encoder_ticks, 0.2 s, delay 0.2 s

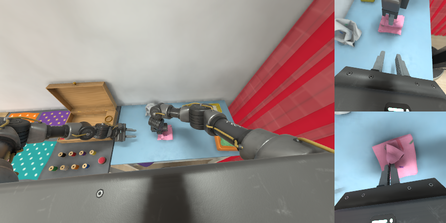R joints 52 -8 -92 53 -69 -41 150, 458 9 46, 13 -11 -99, -7 -99 10, 4. L joints 60 47 -120 93 -2 9 31, 431 198 105, 14 -71 -69, -98 1 -21, 30. Torso joints 916. Base. Head -5 57. Camera 120 -6 838, 54 -5 -84, -9 -100 0
2636,1958,996,2651,1268,1579,3753,4,2729,2582,685,3106,2021,2148,2401,30,916,0,0,2048,1992,2697

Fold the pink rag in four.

2622,1939,981,2597,1315,1591,3709,0,2729,2582,685,3106,2021,2148,2401,30,916,0,0,2048,1994,2697
